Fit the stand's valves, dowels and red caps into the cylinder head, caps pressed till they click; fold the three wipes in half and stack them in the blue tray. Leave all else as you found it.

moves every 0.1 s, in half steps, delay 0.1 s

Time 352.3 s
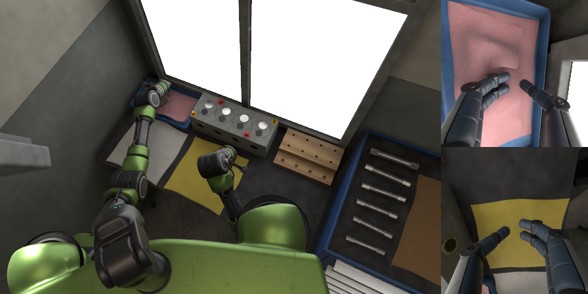C565 R486790359500600501457501410015t500484646i512516646m488516647e513787284 L416806456492591540546468582015t500517645i512485646m488485646e409753333

hold
Lm500500501
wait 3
L502498501
L505498503
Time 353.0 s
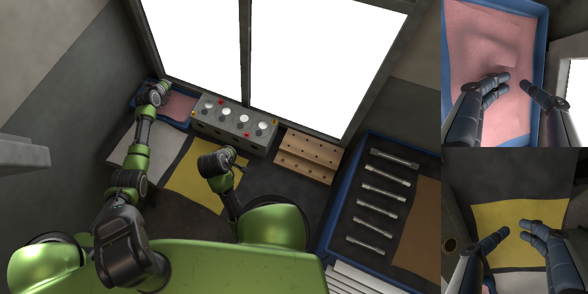C565 R486790359500600501457501410015t500484646i512516646m488516647e513787284 L417806457492591540546467582015t500517645i512485646m488485647e410753333

L507498504
L509498504
L509498504
L509498504
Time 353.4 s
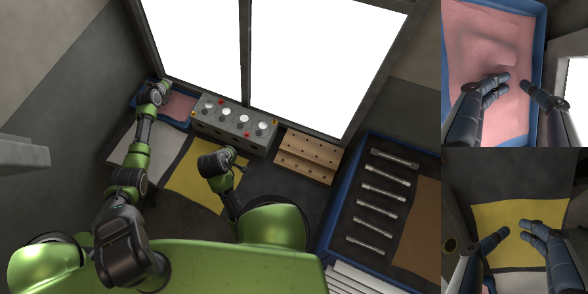C565 R486790359500600501457501410015t500484646i512516646m488516647e513787284 L418806458492591540546468582015t500517645i512485646m488485647e410751335

L507498504
L507498504
L507498504500502500500
L507498502
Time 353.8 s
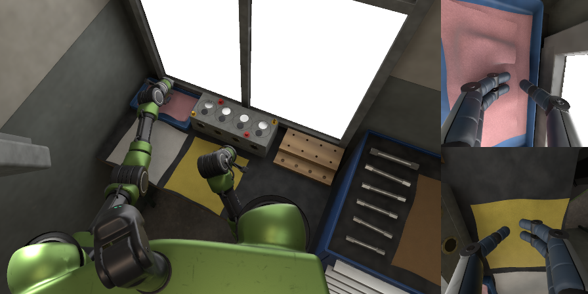C565 R486790359500600501457501410015t500484646i512516646m488516647e513787284 L420806459492591540546468582015t500517645i512485646m488485647e411749336

L504498501
hold
Lm500499499
hold
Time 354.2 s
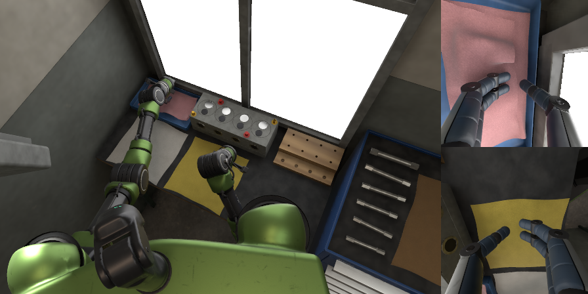C565 R486790359500600501457501410015t500484646i512516646m488516647e513787284 L421806460493591540547468582016t500517645i512485646m488484646e411748337

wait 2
L500498494m500500501
L500498492
L499500488
L497500488
L496500486
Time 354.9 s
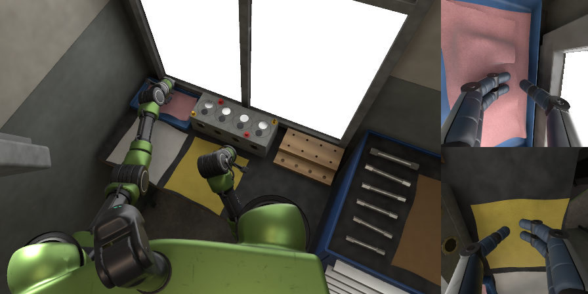C565 R486790359500600501457501410015t500484646i512516646m488516647e513787284 L420806459493591540547468582015t500517645i512485646m488485646e411750335

L496498486
L496498486
L497498488
L497498488
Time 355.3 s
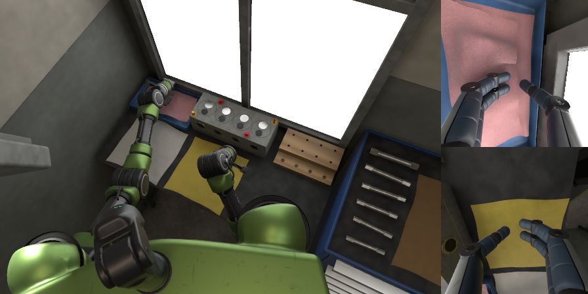C565 R486790359500600501457501410015t500484646i512516646m488516647e513787284 L420806457493591540547468582015t500517645i512485646m488485646e411753333

L499498488500498500500m500498500
L498498486
L499498488
Lm500498501
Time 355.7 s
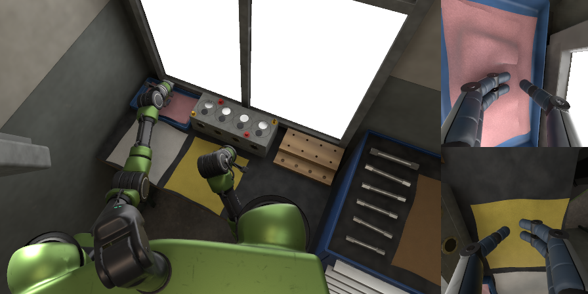C565 R486790359500600501457501410015t500484646i512516646m488516647e513787284 L419806455492591540546468582015t500517645i512485646m488485646e410755331

L498498494
hold
hold
hold
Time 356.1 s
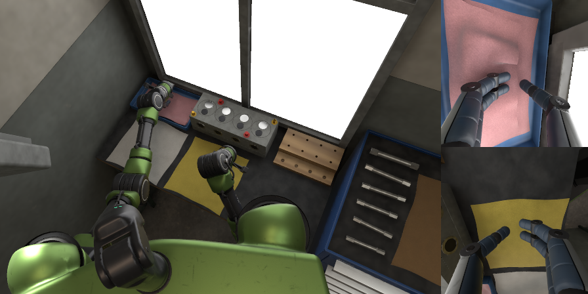C565 R486790359500600501457501410015t500484646i512516646m488516647e513787284 L419806454492591540546468582015t500517645i512485646m488485647e410756331

L499496498
L499492498
L499486498500502500500
L499480498m500499500
L497470495m500501500
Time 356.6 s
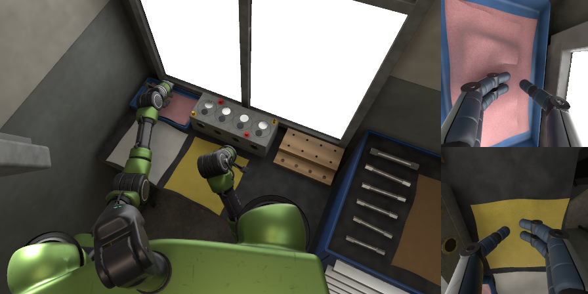C565 R486790359500600501457501410015t500484646i512516646m488516647e513787284 L419804454493591540547468582016t500517645i512485646m488483647e410756331

L494460491
L487442483
L482426478
L479422475
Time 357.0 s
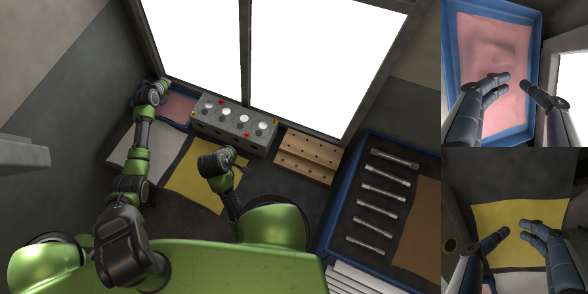C565 R486790359500600501457501410015t500484646i512516646m488516647e513787284 L417796452493591540547468582016t500517645i512485646m488484647e409758329

L479426477
L482442480
L488456485500500500500
L493474489
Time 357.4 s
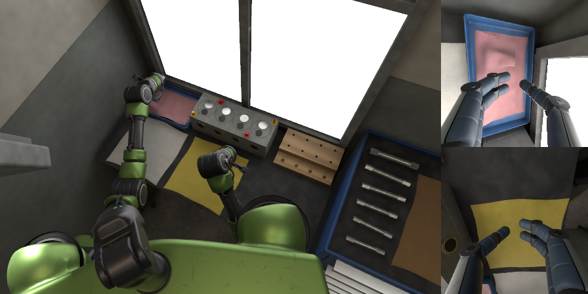C565 R486790359500600501457501410015t500484646i512516646m488516647e513787284 L414785449493591540547467582016t500517645i512485646m488484647e408759328

hold
hold
hold
Rt500495500i500504500m500504500 L501496481498500499500t500504500i500495500m500496499
Rt500487500i500512500m500512500 L500494463495500497500t500512500i500487500m500487499
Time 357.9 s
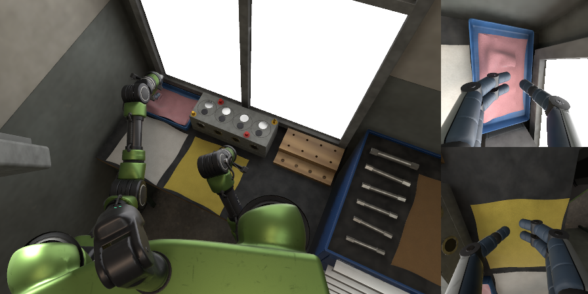C565 R486790359500600501457501410016t500484646i512516646m488516647e513787284 L414784449493591540547467582016t500517645i512485646m488484647e408760327

R499500496t500480500i500520500m500520500 L503492435491502498500t500520500i500479500m500480500
R499500496500502500500t500479500i500522500m500522500 L504492416487502497500t500521500i500478500m500478500
R499502496 L509492404485502498500t500515500
Ri500508500 L511492402482502496500
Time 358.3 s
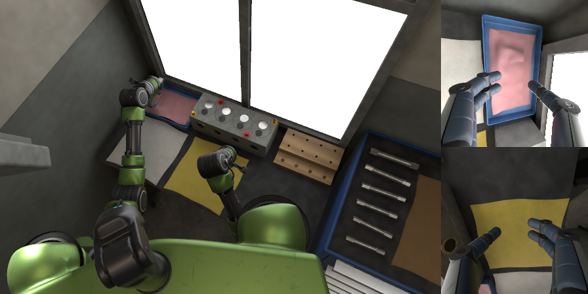C565 R486790359500600501456501410057t500462646i512536647m488536647e513787283 L414783438494593535547471583057t500538646i512464647m488464647e407766321

R499502496500502500500 L513494403482502496500
R499502496 L515494403482502496500
R499504496t500499500 L518496406482502496500
R499504496498502501500 L521496409484504496500
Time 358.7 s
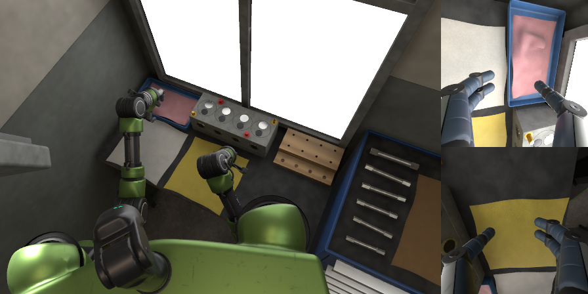C565 R486791359500600501455501411066t500458646i512541647m488541647e513787283 L416782421497596527548478585067t500543646i512459646m488459646e408771313

R499506496 L530502413484502496500
R499506496 L540510419485502498500
R498508494 L551518422485500498500
R498508492 L558522424485502500500
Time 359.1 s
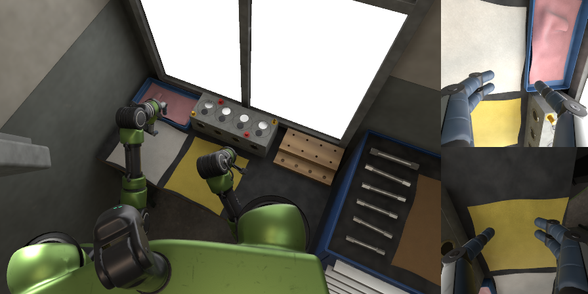C565 R486792359500600500454500411067t500458646i512541647m488541647e513787283 L422783406499598518549485586067t500543646i512459646m488459646e410776306

R496510493 L564528423485502498500
R496510493 L566530422485502498500
R496510493 L565534425485500498500
R497510495 L564534429487500499500
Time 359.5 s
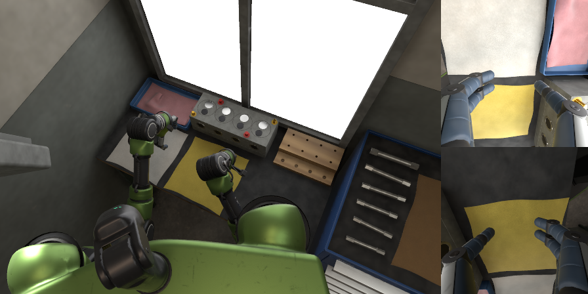C565 R485794358500600500454500411067t500458646i512541647m488541647e514787281 L432788393500600510549492587067t500543646i512459646m488459646e413779298

R497512495 L561536434487500499500
R497514495 L556536439487500499500
R499520496 L547540450489500499500
R499526496 L539542460493500498500
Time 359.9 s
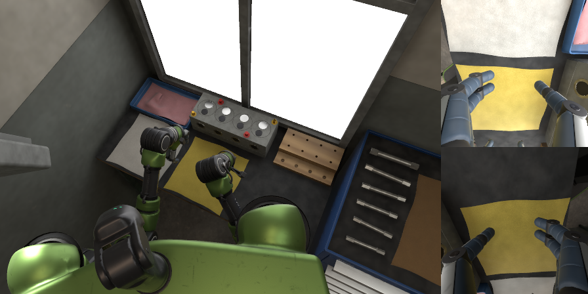C565 R484796357500600500454500411067t500458646i512541647m488541647e515787280 L442794381500600502549498587067t500543646i512459646m488459646e415782291

R499534498 L530546471
R499540498 L523546477498500499500
R499540498 L516544483
R499536498 L511538489
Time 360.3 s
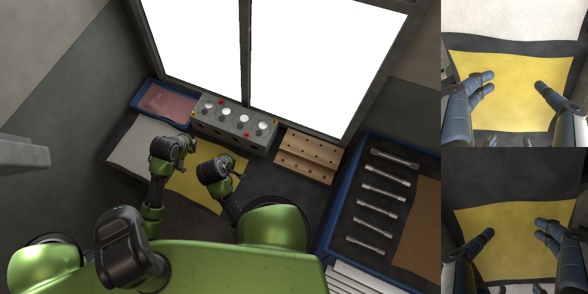C565 R484802357500600500454500411067t500458646i512541647m488541647e517787276 L448802376500600500549500587067t500543646i512459646m488459646e415783286

R499528498 L506530492
R499520498 L503520497
R499514498 L501514498
R499508498 L499508498
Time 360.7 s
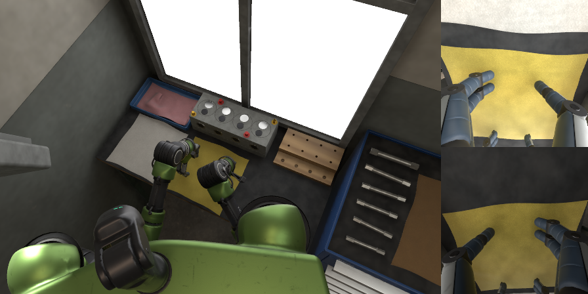C565 R484807357500600500454500411067t500458646i512541647m488541647e518787275 L449807375500600500549500587067t500543646i512459646m488459646e414784284

L499504498
hold
hold
hold
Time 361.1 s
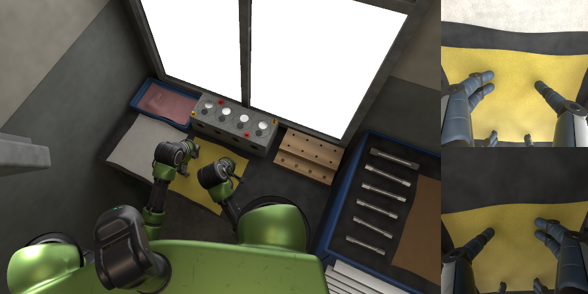C565 R484808357500600500454500411067t500458646i512541647m488541647e518787274 L449808375501600500549500587067t500543646i512459646m488459646e414784284

L499500498
R499502498 L499502498
L499504498
L499504498
L499504498
R501502498 L499504498
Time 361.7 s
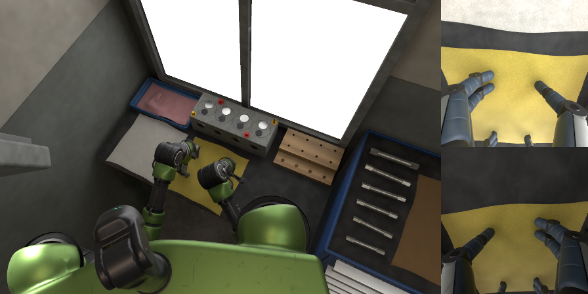C565 R484809357500600500454500411067t500458646i512541647m488541647e518787274 L449809375501600500549500587067t500543646i512459646m488459646e414784284

L499506498
hold
R500500500
L499504498
hold
Lm500500501
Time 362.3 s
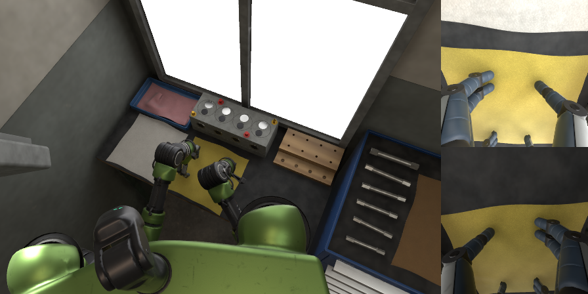C565 R484809357500600500454499411067t500458646i512541647m488542647e518787274 L449809375500600500549500587067t500543646i512459647m488459647e414784284

Li500500501
hold
Ri500501500m500500499
R499502498
L499504498
Lm500499500
hold
Rm500500501
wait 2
Rt500508500i500492500m500492500 Lt500492500i500508500m500508500
R499504498t500502500i500499500m500499500 L499502498t500498500i500502500m500502500
Rt500505499i500496500m500495500 Lt500495499i500505499m500505499
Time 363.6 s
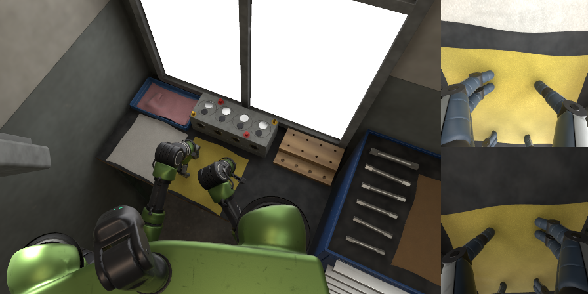C565 R484809357500600499454499411062t500461646i512540647m488540647e518787274 L449809375500600499549500587064t500540646i512459647m488460647e414784284

R500502500t500508498i500492499m500492499 Lt500492499i500508499m500507499
L502504499t500491499i500508499
Rt500507499i500491499m500491499 Lt500492499i500509499m500507499
R500502500t500506500i500492500m500492500 Lt500493499i500510499m500506499
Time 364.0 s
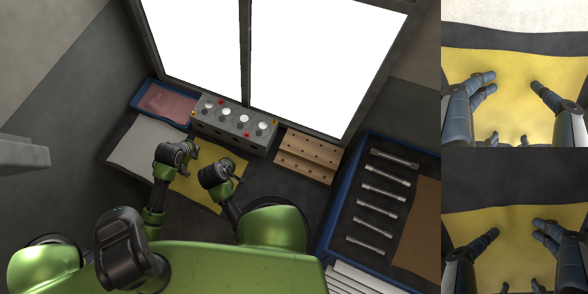C565 R484809357500600499454499411050t500468644i512536646m488535646e518787274 L449809375500600499549500587052t500533645i512462646m488466646e414784284

Rt500505500i500492500m500493500 Li500510500m500506500
Rt500505500i500492500m500493500 L499502498t500495500i500509500m500505500
Rt500504500i500491500m500494500 Lt500496500i500509500m500505500
R502504501t500502500 L500504500
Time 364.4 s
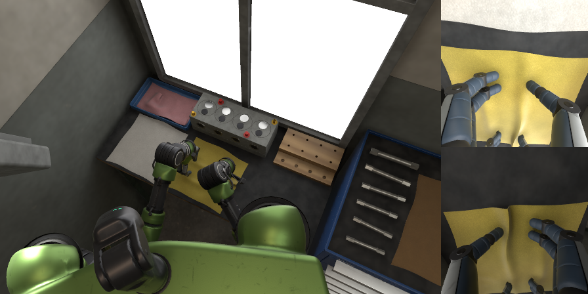C565 R484809357500600499454499411039t500474644i512532646m488528646e518787274 L449809375500600499549500587040t500527644i512467646m488472646e414784284

Ri500493500 Lt500499500
R502504501t500499501 Li500507500m500500501
Rt500498501 Lt500502501i500506500
R502502499i500494500m500501501 Lm500499501
Lt500502501
Rt500499500m500501500 Lm500499500
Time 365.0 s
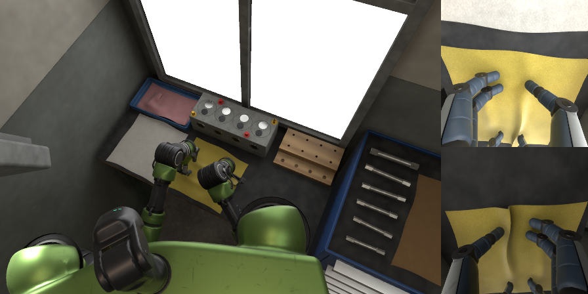C565 R484809357500600499454499411039t500473645i512532647m488526646e518787274 L449809375500600499549501587039t500526645i512467647m488474646e414784284

Li500505500
Lt500502500
R502504501t500499500 Lm500499500
L502504499
hold
R502502499 L500500500t500502501i500505500m500498501
R502498499 L500496500502502499500t500504501i500502500m500496501
R502496501504498499500 L502492501t500506500i500499500m500494500
R503494503 L503490505t500506500m500494500
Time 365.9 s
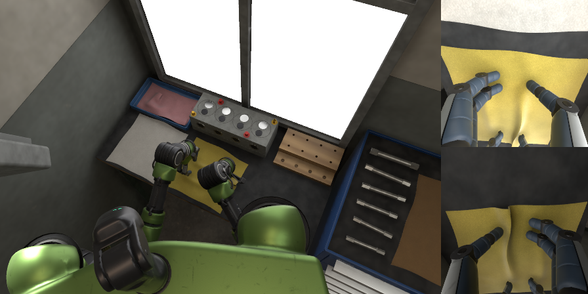C565 R484809357500600499454499411039t500473645i512530647m488526646e518787274 L449809375500600500549500587043t500530646i512469647m488472647e414784284

R504494507 L507488511502502499500i500497500
R508496512t500496501i500503500m500504501 L509490518502504499500
R508500514i500504500m500504500 L510494522i500499500
R505502511
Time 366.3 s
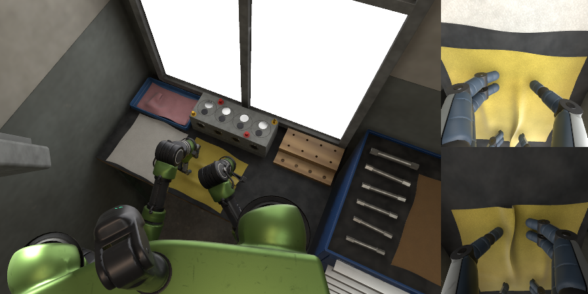C565 R485808359500600501455501411040t500471645i512528647m488528647e518787275 L450807378500600501551499586051t500534645i512466647m488467647e415783287

Rt500498500
hold
hold
L499500498
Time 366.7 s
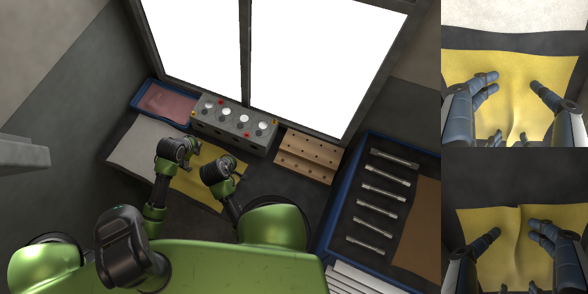C565 R486809360500600501455500411045t500468646i512530647m488530646e518787275 L450807379500600501551499586051t500535645i512466647m488467647e415783287

L499506498
L499514498
L499516498
L499516498
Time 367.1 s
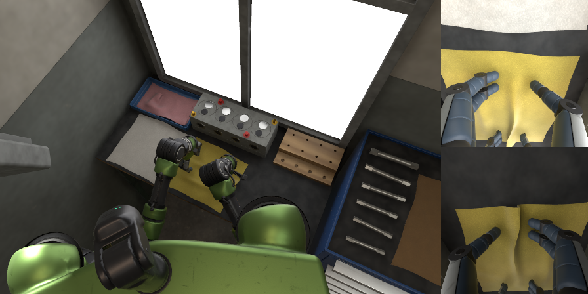C565 R486809360500600501455501411045t500468646i512531647m488530646e518787275 L450809379500600501551499586051t500535645i512466647m488467647e415783287

L499512498
hold
L499508498
L499506498
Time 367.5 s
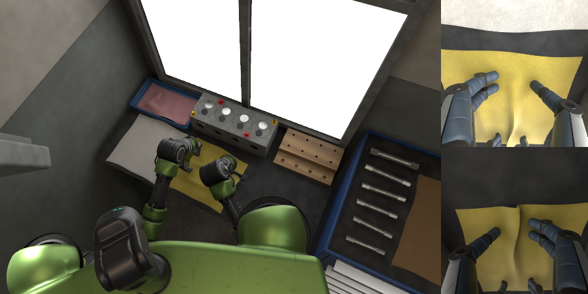C565 R486808360500600501455501411045t500468646i512531647m488530646e517787275 L450809379500600500551500586052t500535645i512466646m488466646e415783287

Lt500501500
Lm500499501
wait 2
Lt500495500i500506500m500505500
L499504498t500488500i500512500m500512500
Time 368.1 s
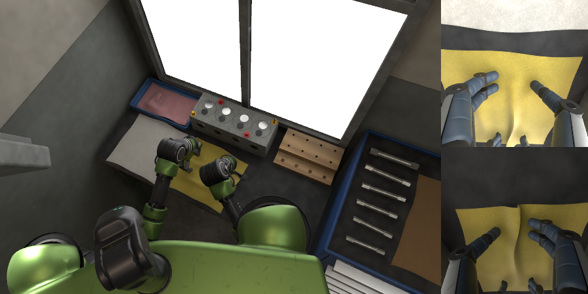C565 R486809360500600501455501411045t500468646i512531647m488530646e517787275 L450809379500600500551500586052t500535645i512466646m488466646e415783287

hold
Lt500491500i500501500m500501500
Lt500492497i500506498m500510498
L500504500t500485494i500512496m500518496
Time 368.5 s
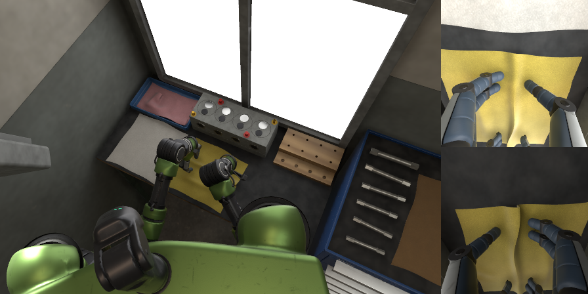C565 R486808360500600501455501411045t500468646i512531647m488530646e517787275 L450809379500600500551500586036t500523645i512473646m488468647e415783287

Lt500481492i500517495m500523495
hold
Lt500509505i500494503m500496502
L499498498500500500500t500511506i500493504m500494503
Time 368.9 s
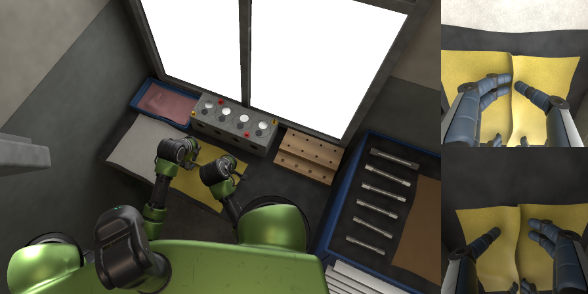C565 R486809360500600501455501411045t500468646i512531647m488530646e518787275 L450810379500600500551500586000t500506638i512488642m488488642e415783287

Lt500502503i500500502m500500502
Lt500487495i500510497m500510497
L499500498t500484493i500512496m500513496
Lt500487494i500511496m500511496
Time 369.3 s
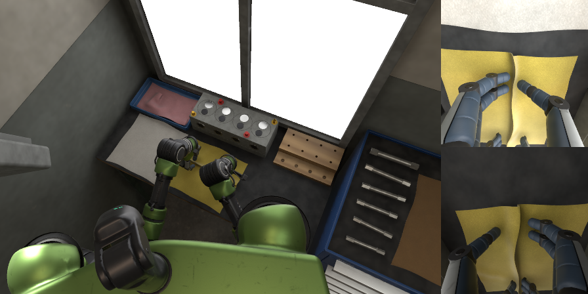C565 R486808360500600501455501411045t500468646i512531647m488530646e518787275 L450809379500600500551500586001t500507641i512489644m488489644e415783287

Lt500497500i500504500m500504500
Lt500501502i500500501m500500501
Lt500503503i500499502m500499502
Lt500503502i500498501m500498501
Lt500504502i500498501m500498501
Lt500503502i500498501m500498501
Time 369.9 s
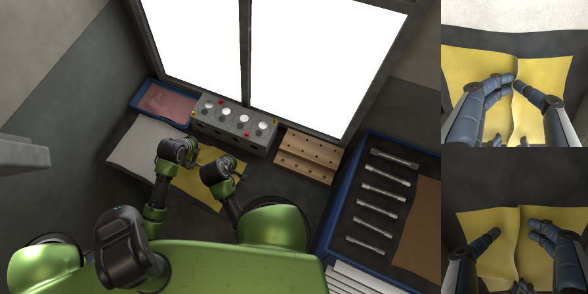C565 R486809360500600501455501411045t500468646i512531647m488530646e518787275 L450809379500600500551500586000t500507642i512490645m488490645e415783287

Lt500503502
Rt500501500i500499500 Li500497501m500497501
Rt500505500i500495500m500496500 Lt500497499i500502500m500502500
Lt500490495i500508497m500508497
Rt500505500i500495500m500495500 Lt500484492i500513495m500513495
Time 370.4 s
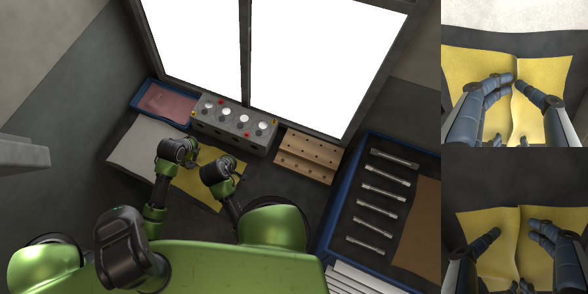C565 R486809360500600501455501411041t500471646i512528647m488529646e518787275 L450809379500600500551500586001t500507643i512490645m488490645e415783287

Rt500506500i500495500m500496500 Lt500486493i500512495m500512495
Rt500505500i500495500m500496500
Rt500506500i500495500m500496500
Rt500506500i500495500m500496500 Lt500487493m500511495
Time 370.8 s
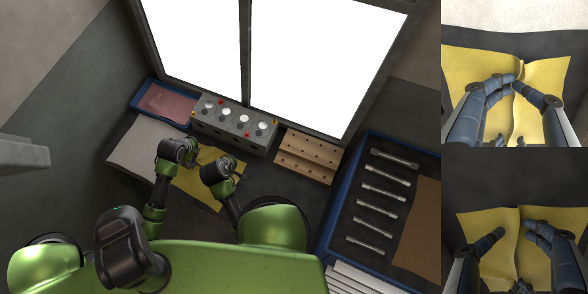C565 R486809360500600501455501411029t500477646i512522647m488524646e518787275 L450809379500600500551500586000t500504642i512492644m488492644e415783287

Rt500506500i500495500m500496500
Rt500506500i500495500m500496500
Rt500506500i500495500m500496500
Rt500506500i500495500m500496500
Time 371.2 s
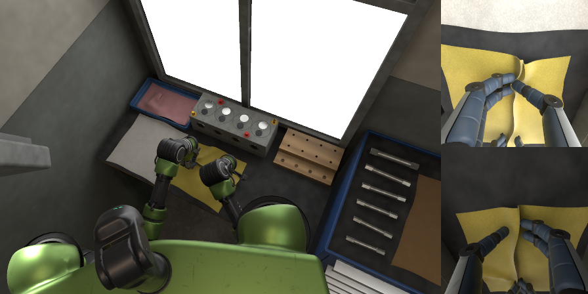C565 R486809360500600501455501411017t500484646i512517647m488519646e518787275 L450809379500600500551500586000t500504642i512492644m488492644e415783287

Rt500506500i500495500m500496500
Rt500506500i500495500m500496501
Rt500506500i500495500m500496501
Rt500506500i500494500m500495500
